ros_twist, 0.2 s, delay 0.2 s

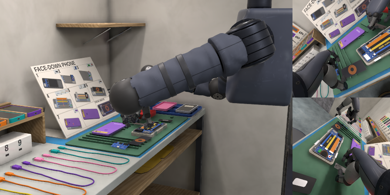R 499 -266 866, 1 1 -100, 17 99 2, 15, tips 17 26 106, 17 69 108, 6 43 74, -10 40 66, -21 39 60. L 439 -21 913, -1 0 -100, -99 14 1, 35, tips 15 -13 110, 16 -80 111, 7 -44 74, -10 -40 66, -22 -39 59. Base. Camera 54 1215 1291, 27 -94 -20, -96 -27 0

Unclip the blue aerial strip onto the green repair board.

right_twist: {linear: {x: -0.053, y: 0.020, z: 0.065}, angular: {x: 0.05, y: 0.02, z: 0.00}}
right_gripper: {position: 0.008}
right_thumb: {thumb_x: 0.000, thumb_y: 0.000, thumb_z: 0.000}
right_index: {index_x: -0.003, index_y: -0.012, index_z: 0.000}
right_middle: {middle_x: 0.000, middle_y: 0.000, middle_z: 0.000}
right_ring: {ring_x: 0.000, ring_y: 0.000, ring_z: 0.000}
right_little: {little_x: 0.000, little_y: 0.000, little_z: 0.000}
left_twist: {linear: {x: -0.013, y: -0.088, z: 0.002}, angular: {x: -0.03, y: -0.07, z: 0.02}}
left_gripper: {position: 0.015}
left_thumb: {thumb_x: 0.001, thumb_y: -0.022, thumb_z: 0.000}
left_index: {index_x: 0.002, index_y: 0.026, index_z: 0.002}
left_middle: {middle_x: 0.000, middle_y: 0.000, middle_z: 0.000}
left_ring: {ring_x: 0.000, ring_y: 0.000, ring_z: 0.000}
left_little: {little_x: 0.000, little_y: 0.000, little_z: 0.000}
cmd_vel: {linear: {x: 0.000, y: 0.000}, angular: {z: 0.00}}
